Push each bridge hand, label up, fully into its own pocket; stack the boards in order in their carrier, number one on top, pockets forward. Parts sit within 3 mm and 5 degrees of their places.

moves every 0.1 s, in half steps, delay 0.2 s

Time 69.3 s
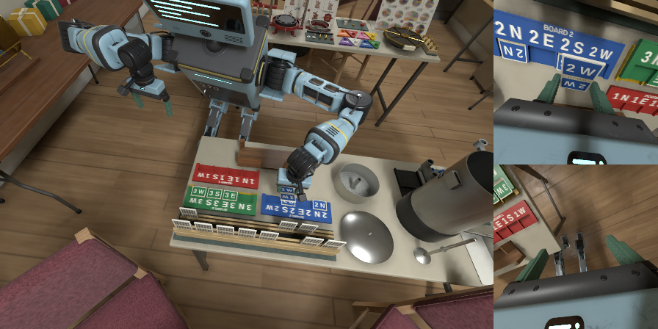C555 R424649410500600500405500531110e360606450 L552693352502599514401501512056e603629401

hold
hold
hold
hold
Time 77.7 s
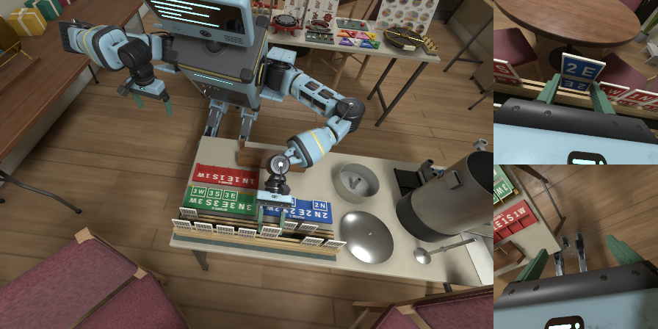C555 R424650410500600500405500531110e360606450 L531674306491551414401500511056e599629397

L540500574544500495500e531482537
L549512575552500493500e524482532
L556520572557500494500e525496531
L565526566557500494500e517512521
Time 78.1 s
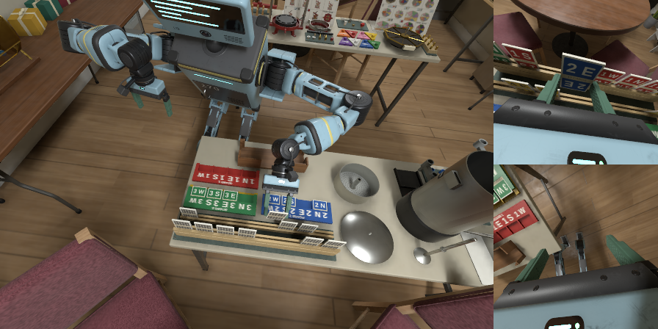C555 R424649410500600500405500531110e360606450 L538671322492569428401500511056e607626405

L568532561558502492500e514512516
L572538558557502494500e510506514
L574540555555500493500
L574546551555498493500
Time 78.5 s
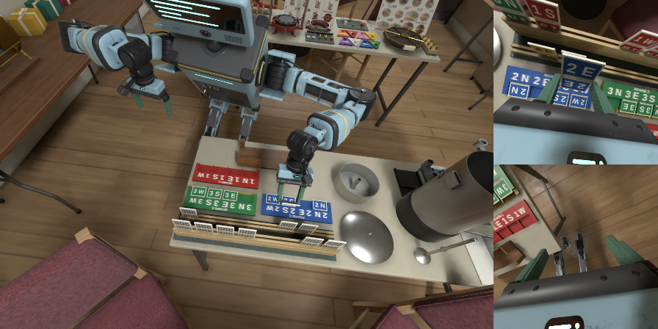C555 R424650410500600500405500531110e360606450 L552677336496593463401501512056e610628410

L572554547552498493500
L563556539545500493500
L549554532538500493500
L529546521528500497500
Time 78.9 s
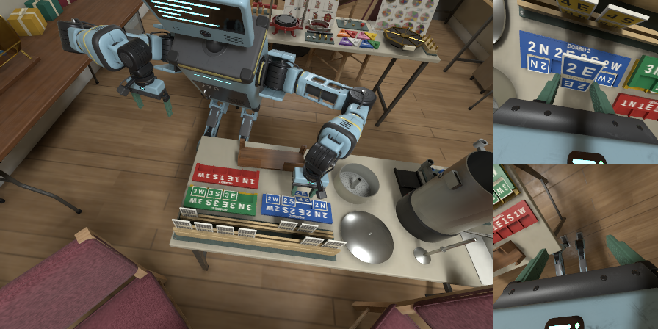C555 R424649410500600500405500531110e360606450 L568687347501600502401500512056e610630410

L515536514518500498500
L506520506508500498500
hold
hold
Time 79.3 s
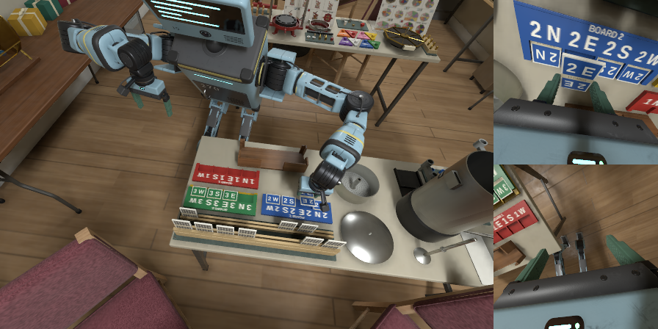C555 R424649410500600500405500531110e360606450 L574697351503598521401501512056e609632407

hold
L500500500
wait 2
L504508534520500499500
L509516568538498496500e495502492
L509522570547498494500e488502482
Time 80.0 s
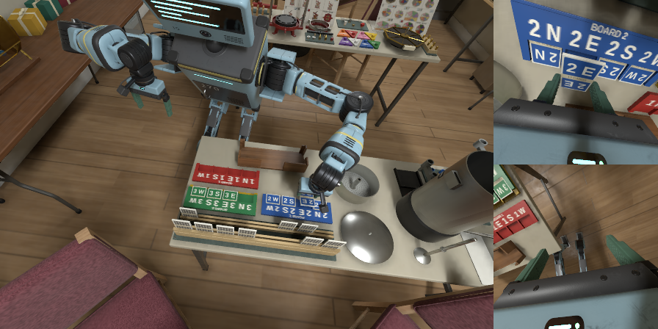C555 R424649410500600500405500531110e360606450 L574697354504596526401500512056e608632407

L508524553549500494500e473504468
L505520518541500496500
L498510484530500498500
L495506463518500498500
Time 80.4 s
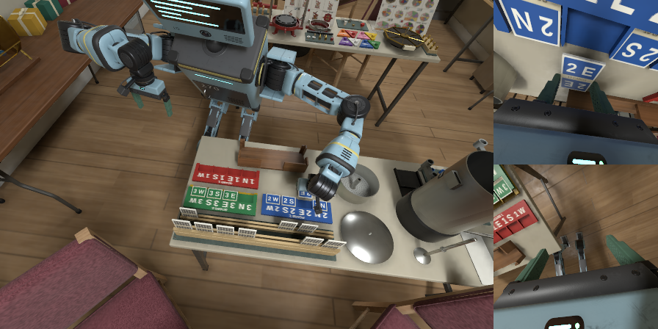C555 R424649410500600500405500531110e360606450 L576702365507582557401500511056e603633400

L494504453508500498500
L493502455
L496502462
L497502475
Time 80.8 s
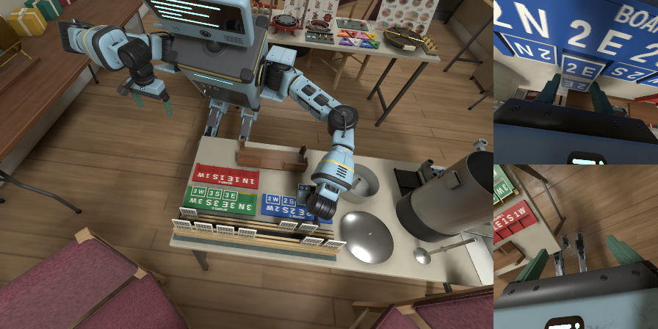C555 R424649410500600500405500531110e360606450 L574703356507576564401500511056e592635391

L499502490
hold
L501502498500502500510
L500502500500500500506
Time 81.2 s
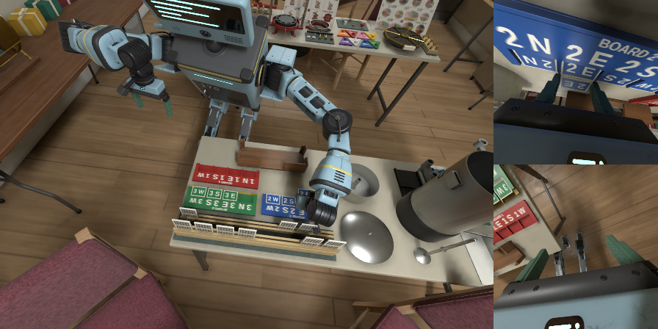C555 R424649410500600500405500531110e360606450 L574703353507577564401500511056e589636388

L500500500
hold
L501500503498500499500
L502498516484500502500
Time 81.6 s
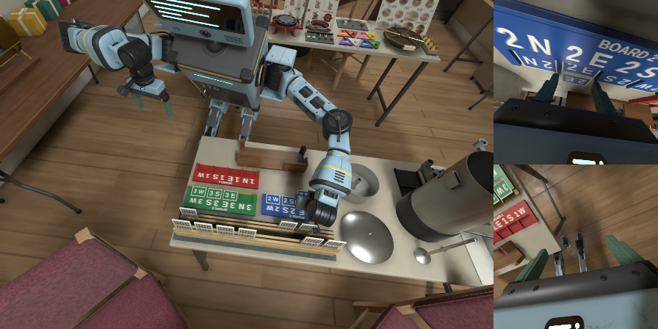C555 R424649410500600500405500531110e360606450 L574703352507577564401500511062e588636388

L505494529469502504500
L506494542462500504472e589478579
L505502551461500505500
L505510555461500505500
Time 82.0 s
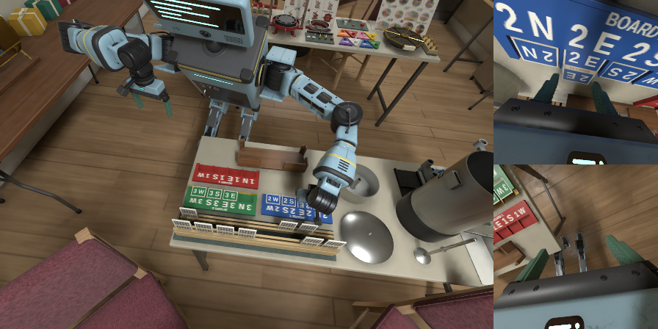C555 R424649410500600500405500531110e360606450 L575703358507588547401501512061e602632400

L502516537461500505500
L501516510465500506500
L496510481473500504500
L493506460479500503500
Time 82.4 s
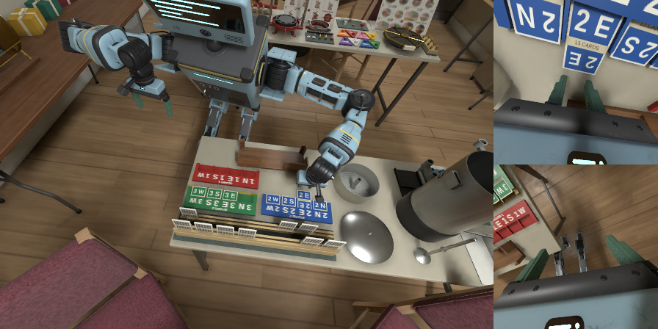C555 R424649410500600500405500531110e360606450 L576705366503597523401501512034e614635415

L494504451484500502500
L496502455487500501500
L496500469
L499500483497500501500
